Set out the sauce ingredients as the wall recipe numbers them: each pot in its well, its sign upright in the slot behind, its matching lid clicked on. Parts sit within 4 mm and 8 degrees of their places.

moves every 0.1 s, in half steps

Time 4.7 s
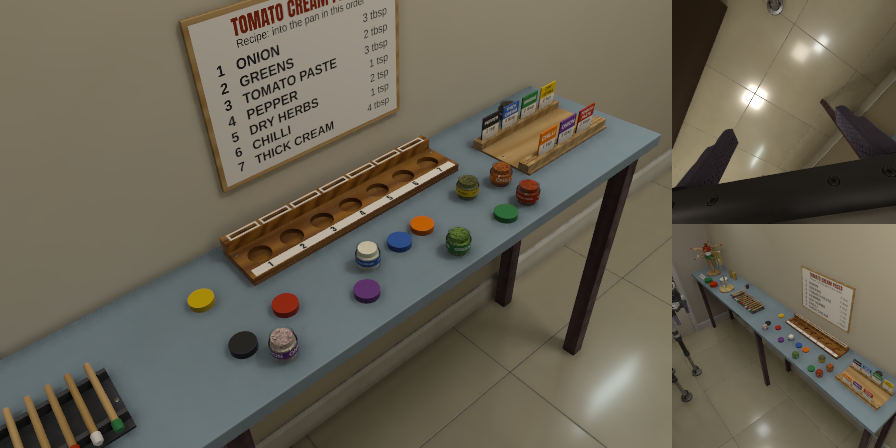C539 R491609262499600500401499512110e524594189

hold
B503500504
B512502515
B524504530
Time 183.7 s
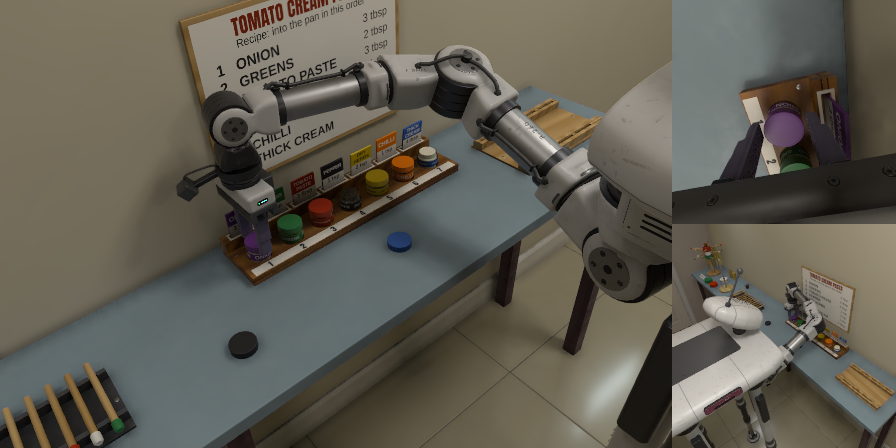C539 R447651426500600500439500579049e533600455

R500488500
R500476497500498500509
R498472475500492500500e495482488
R498476448500484500500e487480481
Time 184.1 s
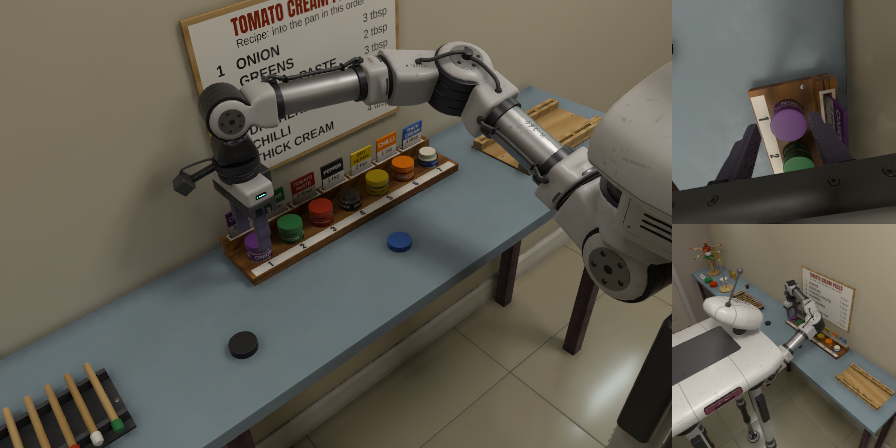C539 R447647423499600500436500577058e533598454

R499484419500476500500
R499492401500468500500
R497498391500464500500
R497500391500462500500
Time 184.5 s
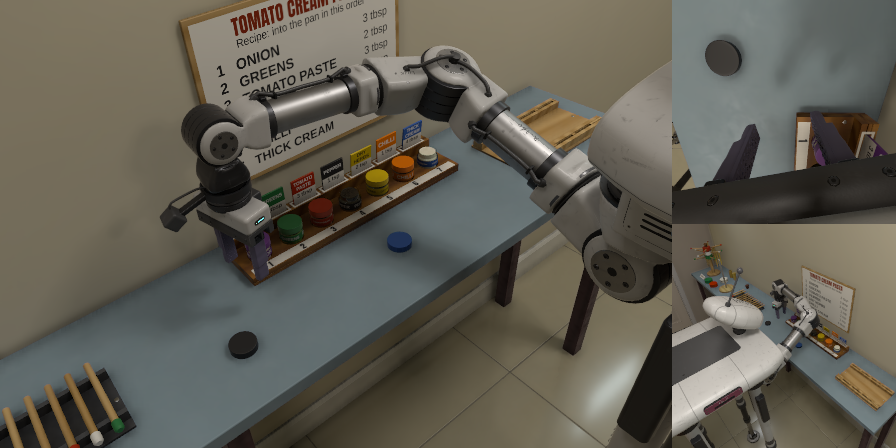C539 R447645402499600500420500560058e526597448

R498506394499464499500e459500459
R499514398498466499500
R499528416500472500500
R499540438500480500500
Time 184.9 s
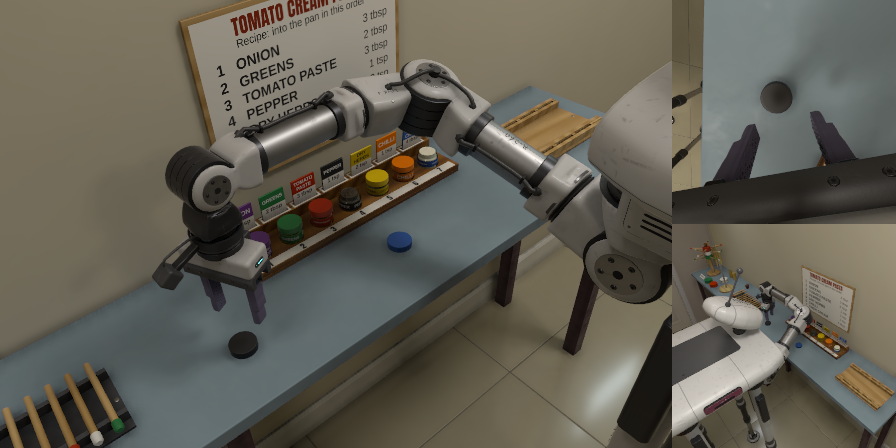C539 R446649383500600500409500541058e518598440

R499542465500490500500
R500536484
R500520497
hold
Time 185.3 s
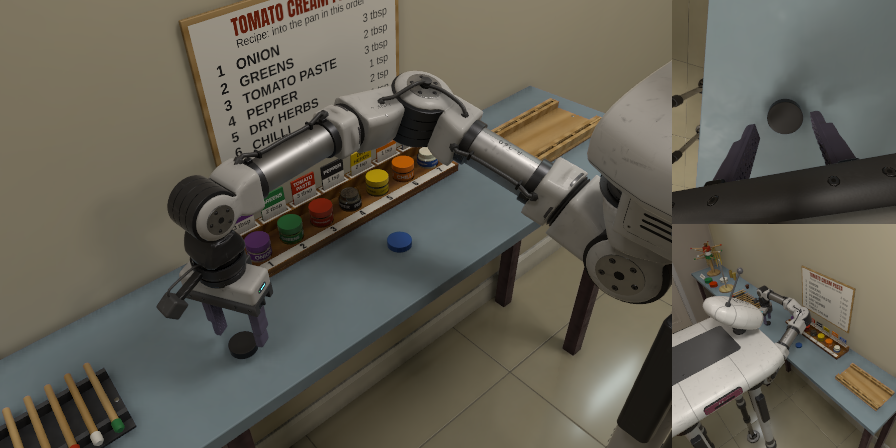C539 R446655380500600500408500538058e515601439

hold
hold
R498520499
R497536500499500502460
R497532500499500502460e497510503
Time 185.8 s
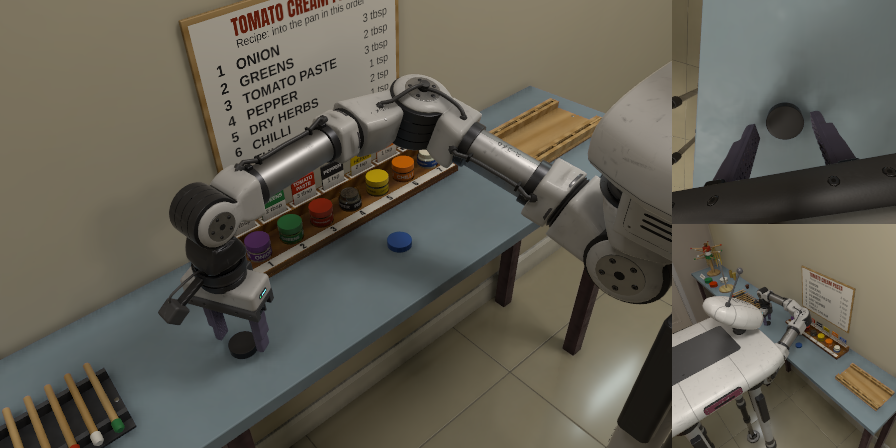C539 R446659380500600500408500538058e515604439

R500516500500500500460
hold
R500502500500500500460
R500500500500500500490
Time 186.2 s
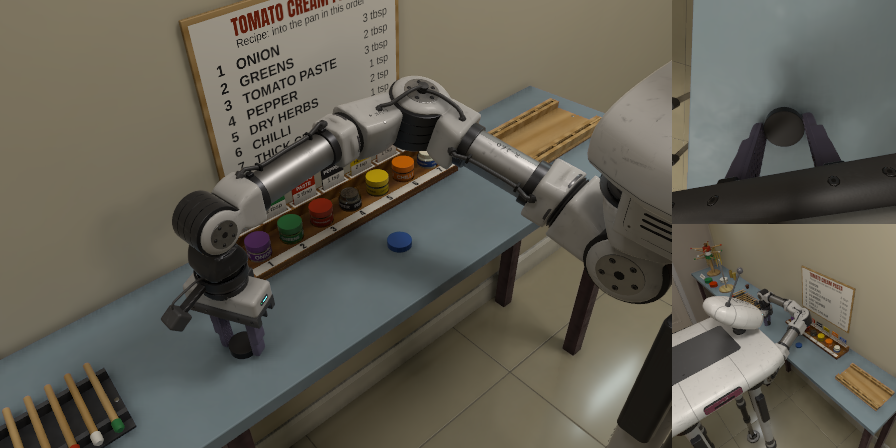C539 R446661380500600500408500539041e515604439

R500500500500500500490
R498500499500500500490
hold
R500500500
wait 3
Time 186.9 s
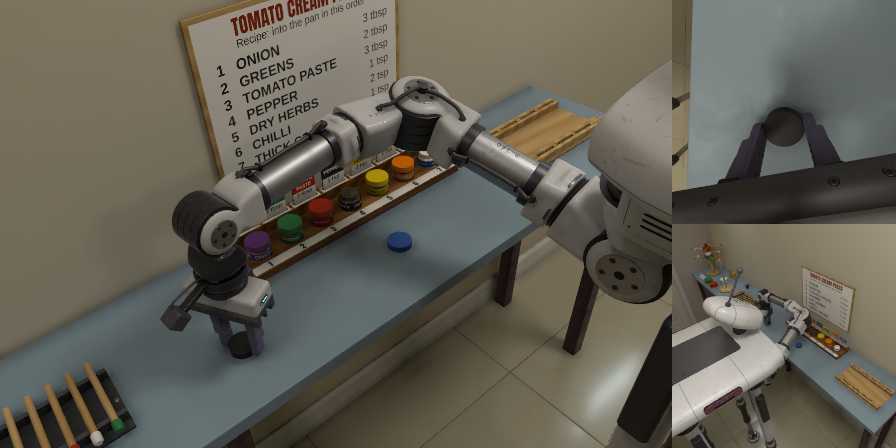C539 R446661380500600500408500539041e515604439

R500494500
R500486500
R500468503500502500500
R503452508500506500500
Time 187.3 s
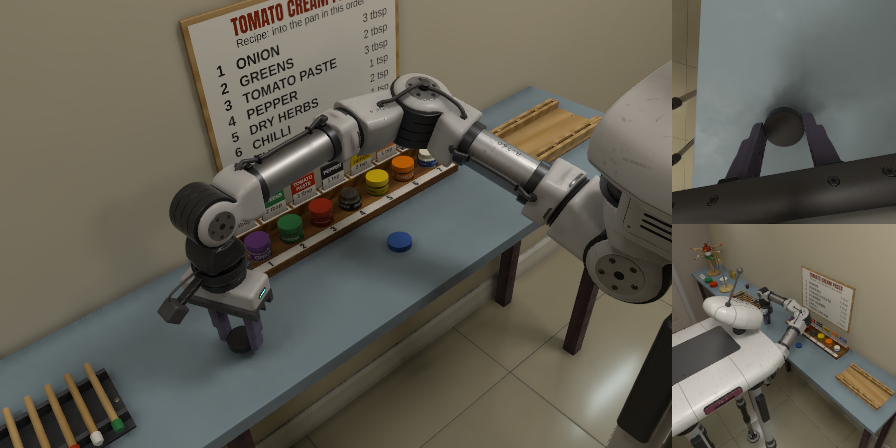C539 R446657380500600500408500539041e515603439

R511440523500510500500
R521438540500512500500e535464520
R532450560500514500500e549466535
R540464575500516500500e560476547
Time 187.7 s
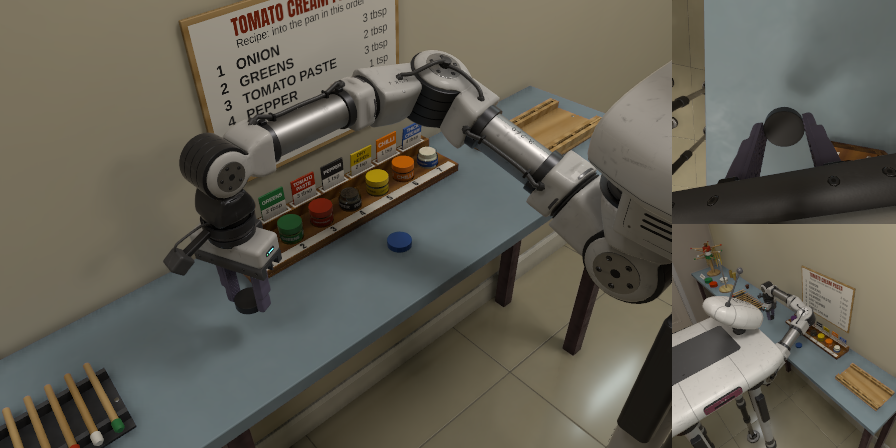C539 R451645389499600500412499548041e522596443

R547480589498518499500e569486555
R551490596500520497500
R553496600501522498500
R552496599500522500500
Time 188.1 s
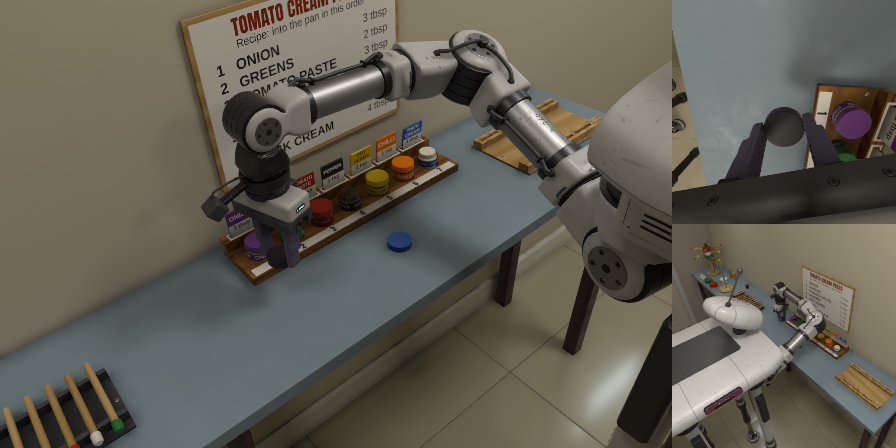C539 R461643410499600500420500560041e537594455

R552496599500520500500e582496546
R552494599500520500500e582494537
R552494599501520498500e580498533
R552496599500520497500e577502528
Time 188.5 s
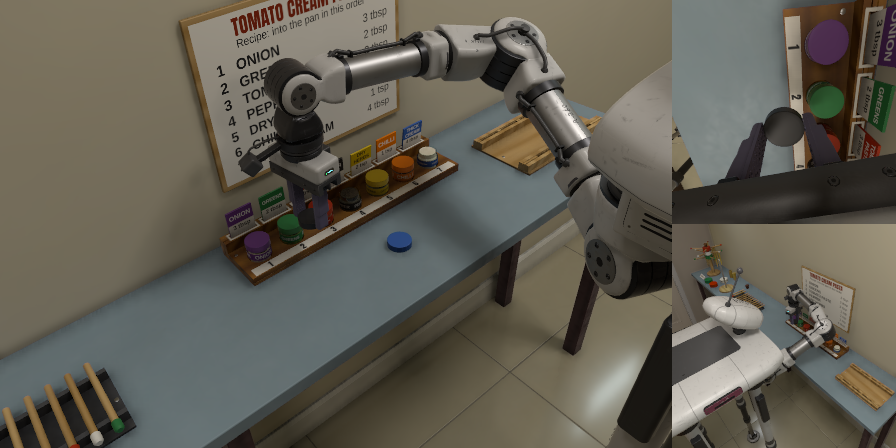C539 R472642430499600500430500571041e554594464

R552496599500518500500
R552496599500518500500
R548500593501514499500
R544504584501510498500e556508512
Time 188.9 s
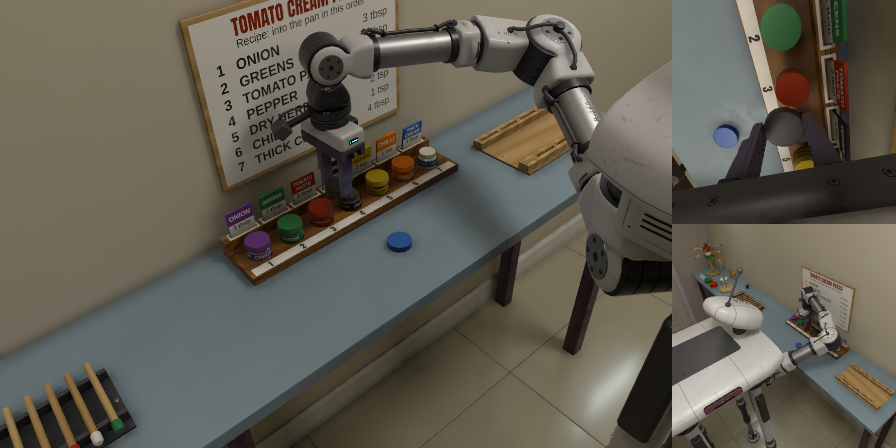C539 R483642450500600499438500579041e570596469

R532510560e542506507
R519512536
R508510515
hold
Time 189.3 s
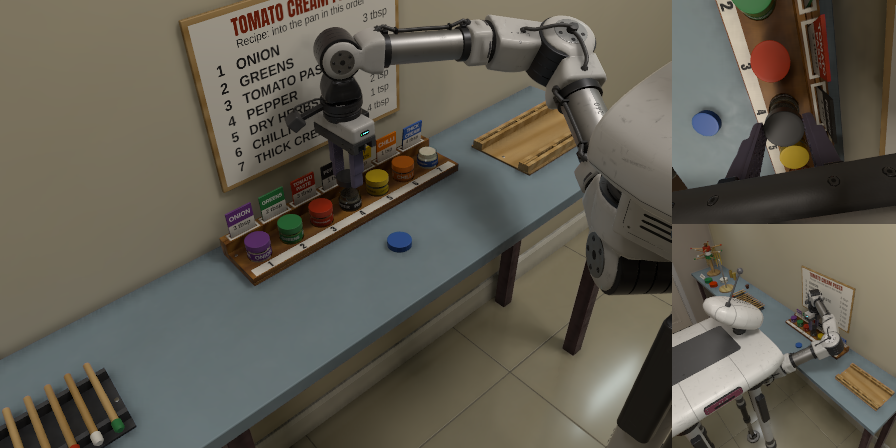C539 R486644457500600500439500579041e576597470

hold
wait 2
R500520500
R500536500
R500536500
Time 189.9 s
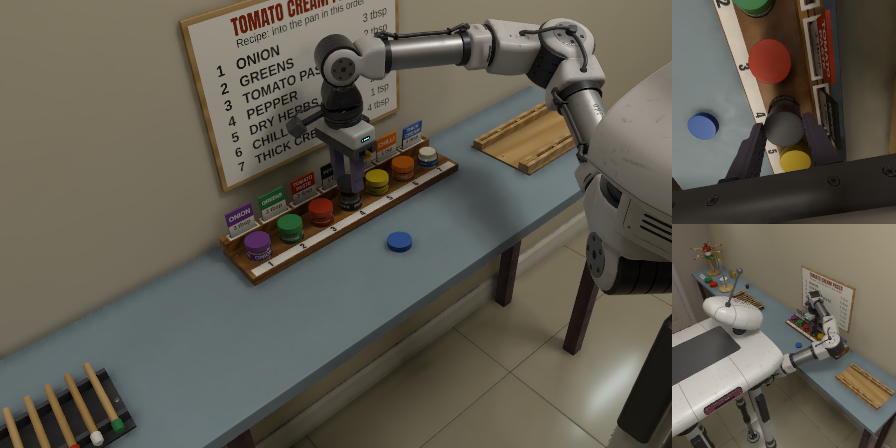C539 R486648457500600500439500579041e576599471

R500524500
R500520500
R500518500
R500518500
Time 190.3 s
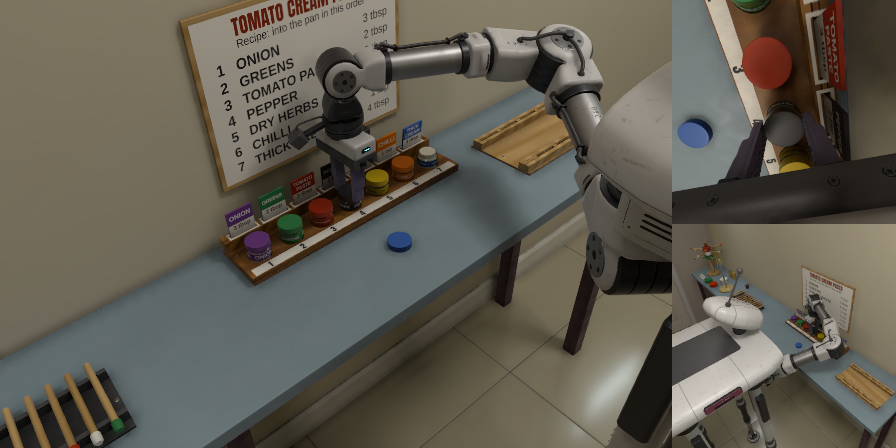C539 R486652457500600500439500579041e576601471

R500522500
R500530500
R500538500e505510504
hold
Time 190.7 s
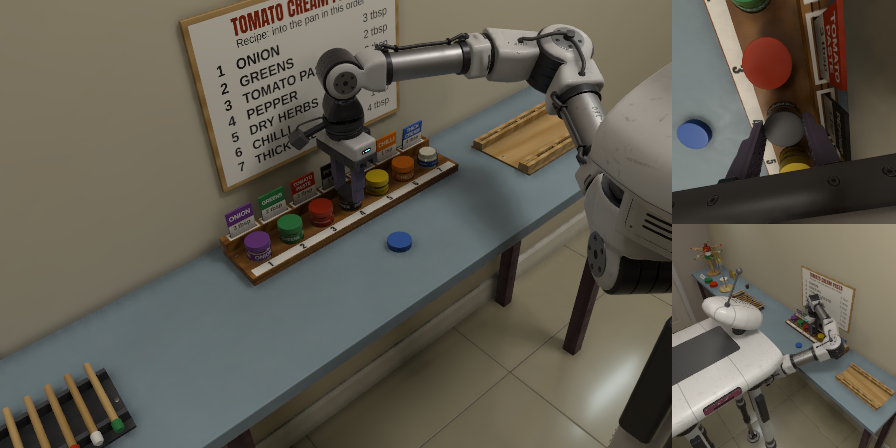C539 R486652457499600501439499579041e576601472

R500536500
R500522500
R500506500
R500496500
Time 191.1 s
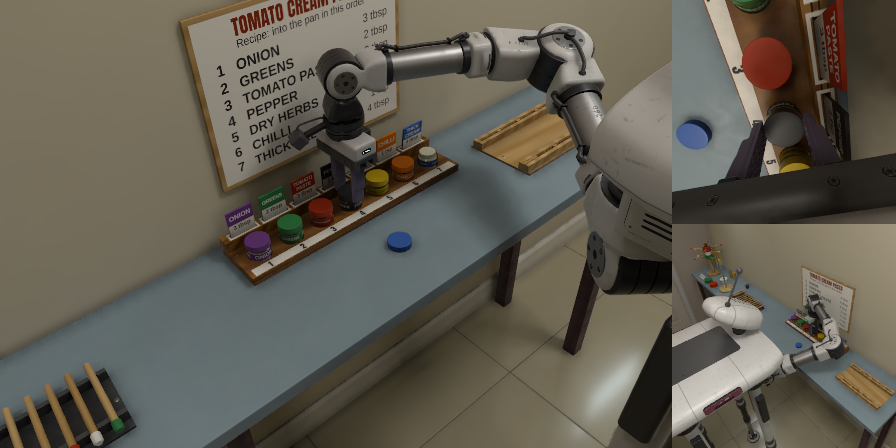C539 R486652457499600500439499579041e576601471

R500488500
R500486500
R500492500
hold
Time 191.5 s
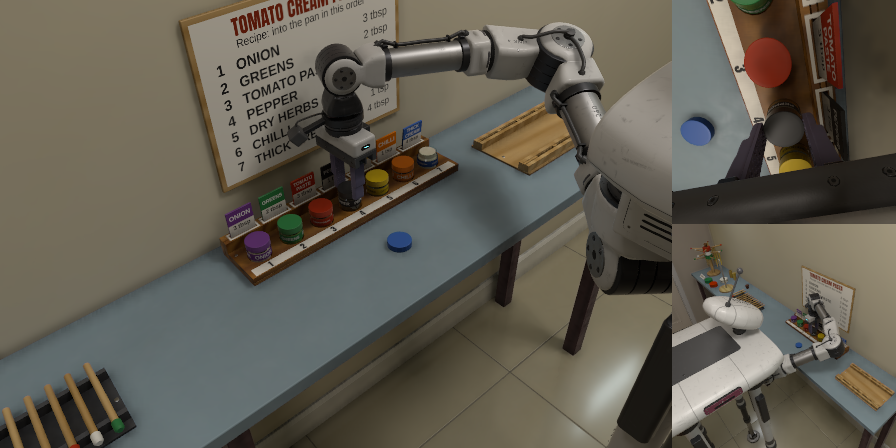C539 R486650457500600500439500579041e576600471

hold
R500506500
R500512500500500500510
R500512500500500500508
R500504500
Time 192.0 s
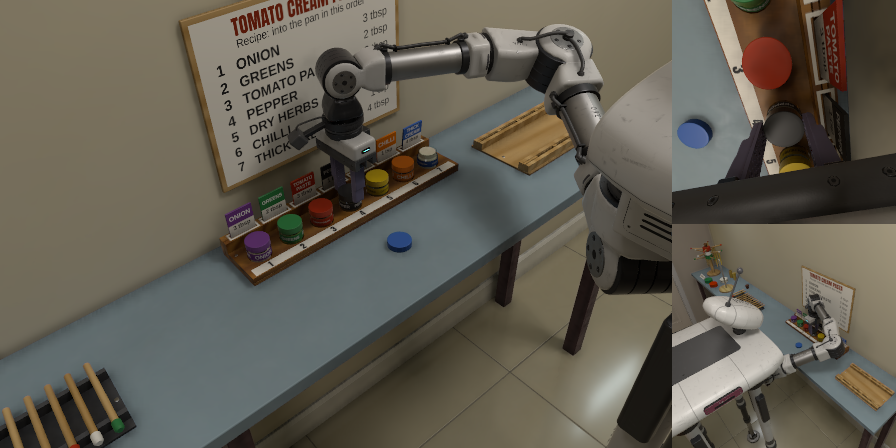C539 R486652457500600500439500579041e576601471

hold
hold
hold
R500498500
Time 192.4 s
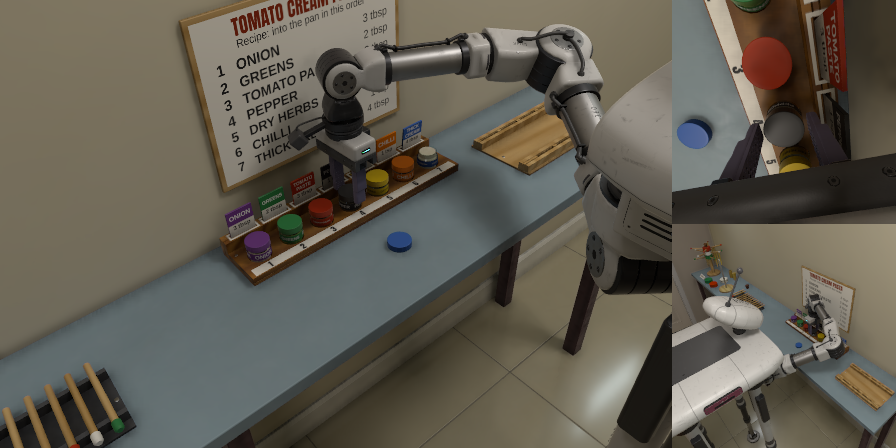C539 R486652457500600500439500579049e576601471

R500486500
R503474497500500500509
R515472483500494500500e512482495
R529476464500486500500e525484496
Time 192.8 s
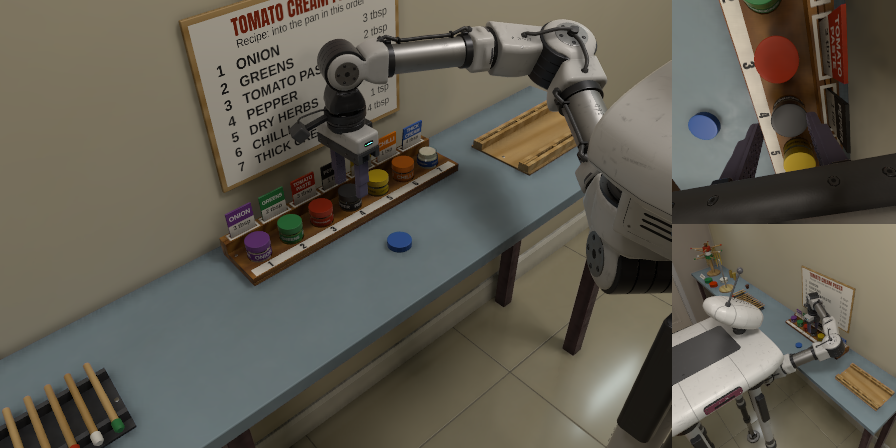C539 R488647455500600500437500578056e577599471

R546484445500478500500e535488496
R559492430500472500500e541496499
R566504422498470499500e543502500
R563514425498470499500e536508502
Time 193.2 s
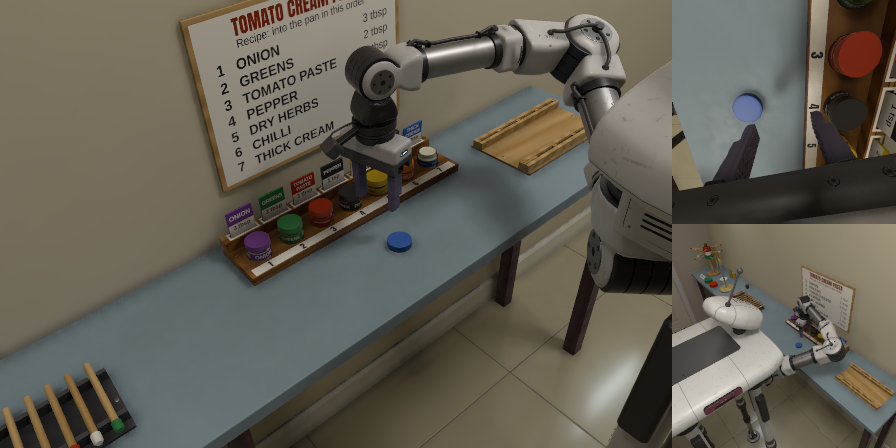C539 R500646440500600500423500564058e585598470

R551530439498474499500
R538542454500480500500
R521544473498488499500
R508532488
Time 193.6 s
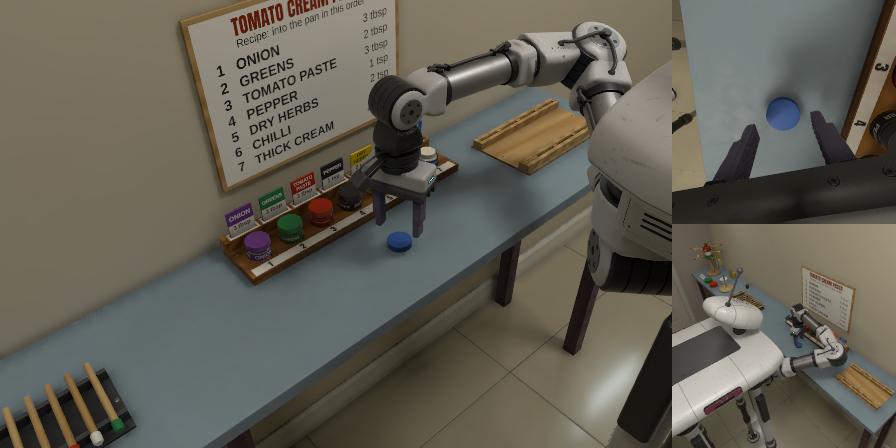C539 R507654432500600500416500554058e589601472

R501518496
hold
hold
hold
R499520502
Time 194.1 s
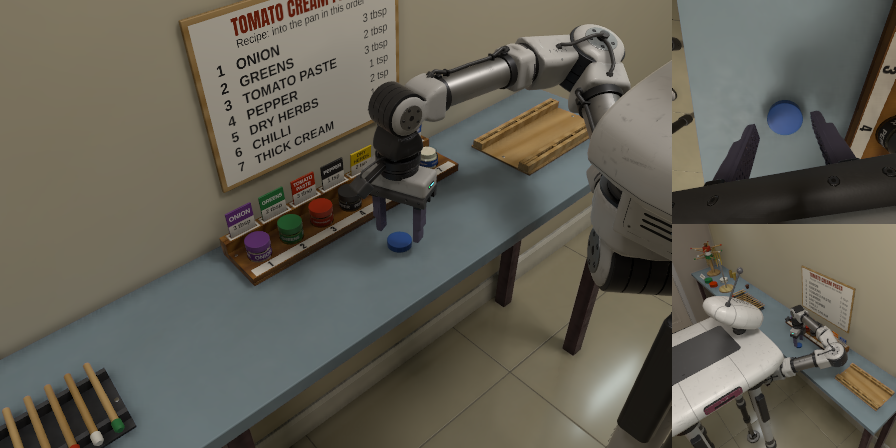C539 R507656432501600499416501554058e589602472

R499536502500500500460
R500532500499500502460
R500516500500500503460
R500506500502500501460
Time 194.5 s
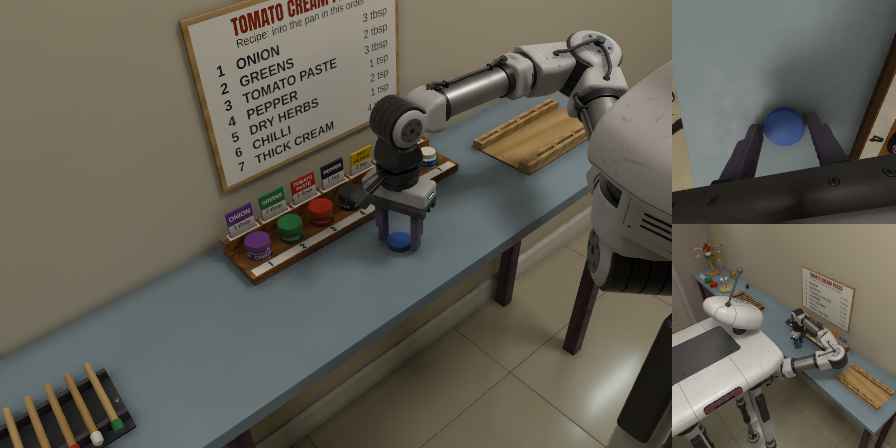C539 R507661432500600499416500554043e589605473

R500502500500500500460
R500502500500500500490
R500502500500500500490
R500502500500500500490
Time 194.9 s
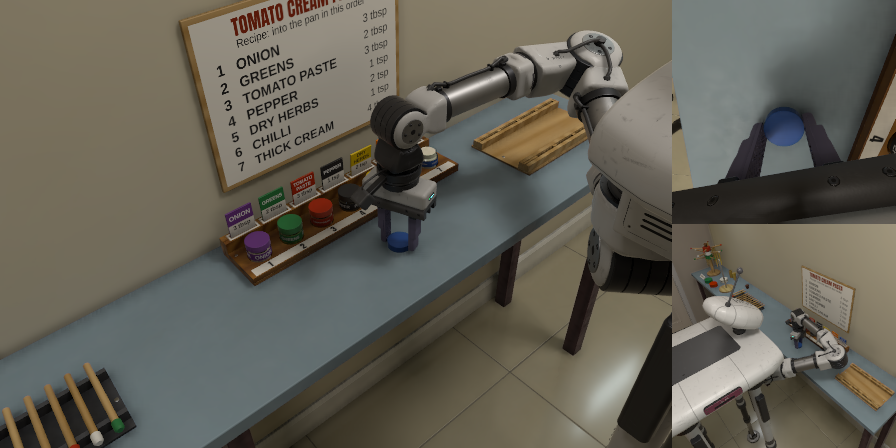C539 R507661432500600499416500554041e589605473

hold
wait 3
R500496500
R500488500
R500470503500502500500
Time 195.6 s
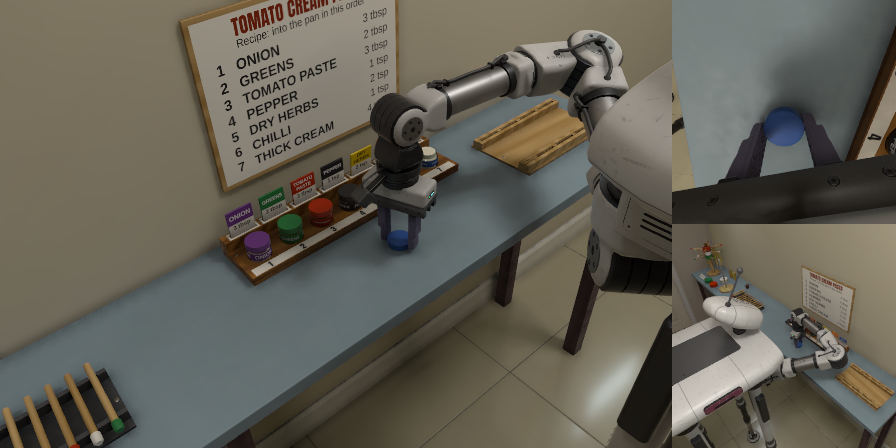C539 R507660432500600499416500554041e589605473

R503454508500506500500
R506442521500510500500e516470488
R511438536501512498500
R518448556501512498500
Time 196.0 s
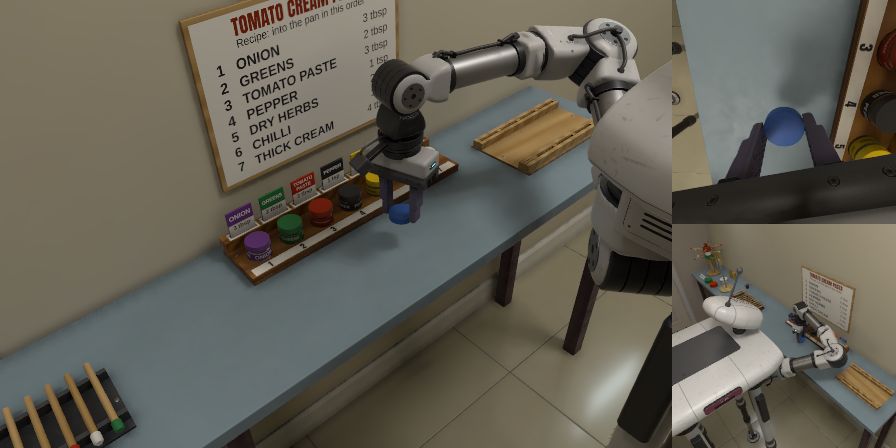C539 R508649436500600499419500559041e592600471

R524462572500514500500
R530476587500518500500
R533486596500518500500
R533492601500518500500
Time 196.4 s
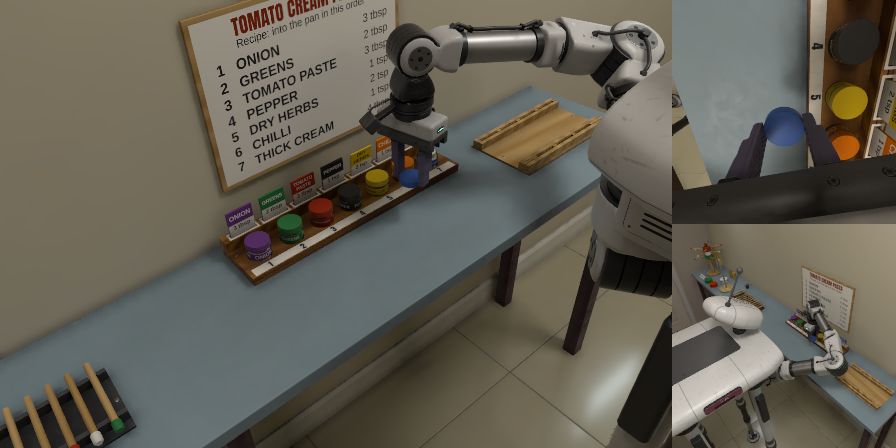C539 R515643456499600499427500569041e603601469

R532494600500518500500e540506490
R532494600501518498500
R533494599501516498500
R531498594500514500500
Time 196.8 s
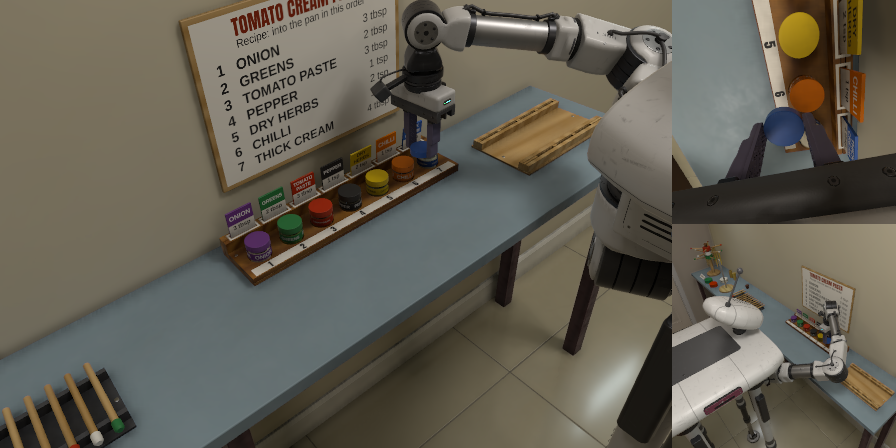C539 R522642477500600499436501577041e610603468

R528504583501510501500
R519510560
R511512533
R504508514501500498500
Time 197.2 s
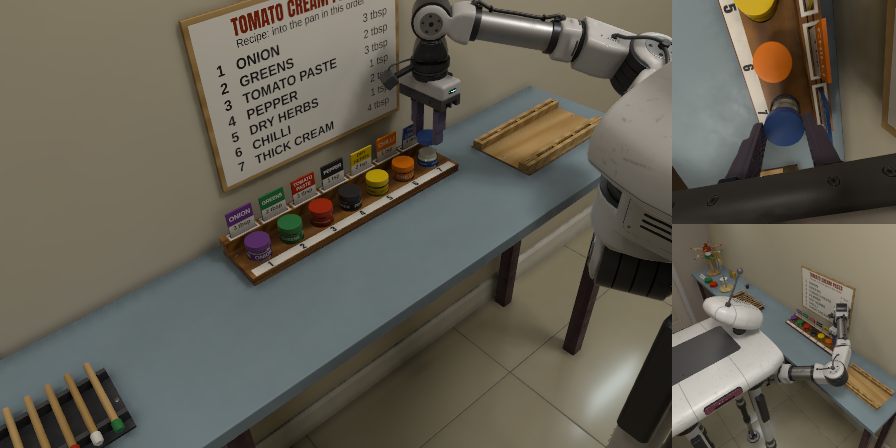C539 R525644488499600499439500579041e612606468

hold
hold
hold
hold
R498518499e503502500
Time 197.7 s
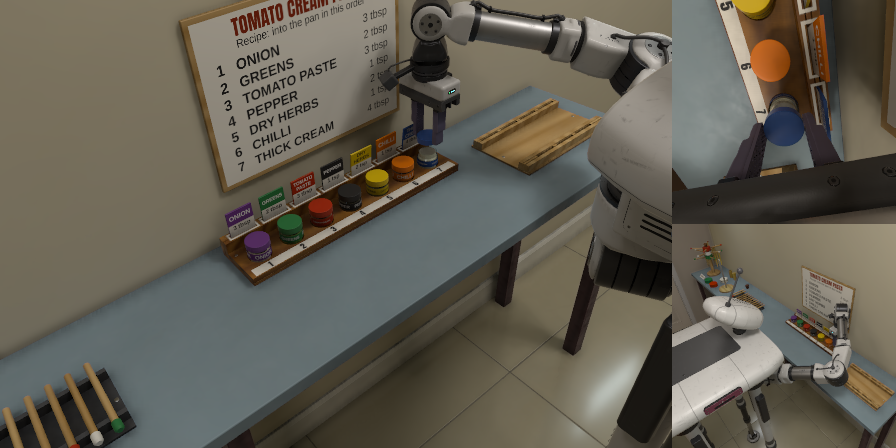C539 R525644488500600500439500579041e612606468

R500536500
R500536500
R501526498
R500518500
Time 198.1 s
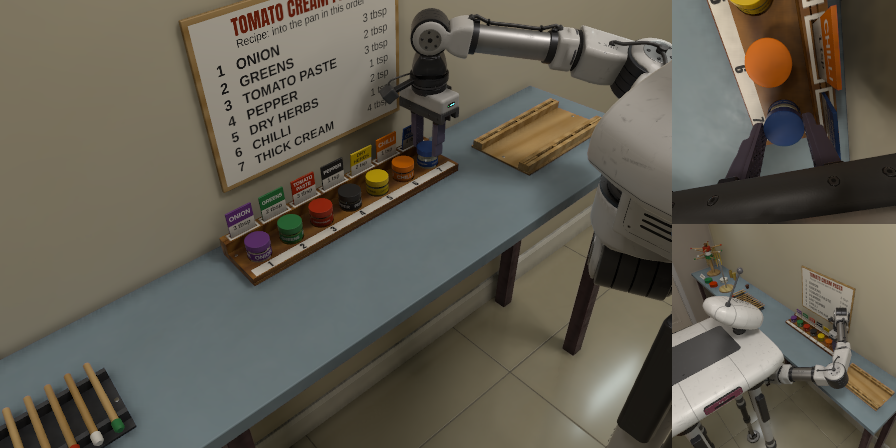C539 R526651488500600500439500579041e613608469

R500518500
R500518500
R500524500
R500530500
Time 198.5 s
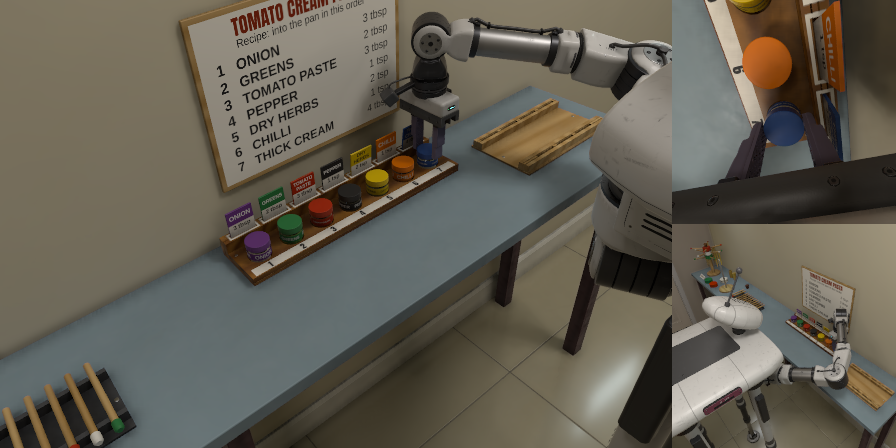C539 R525652488499600500439500579041e613610469

R500538500
hold
R500536500
R500522500
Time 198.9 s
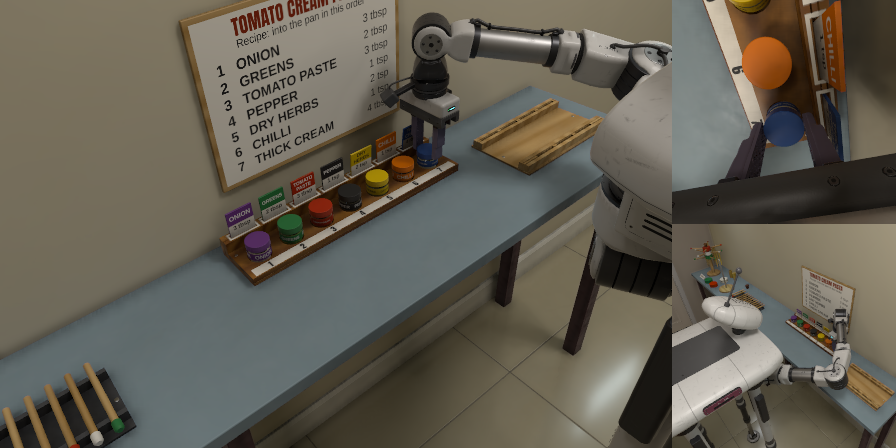C539 R525652488499600501439499580041e613610469

R500506500
R500496500e500490497
R501488499
R501486499
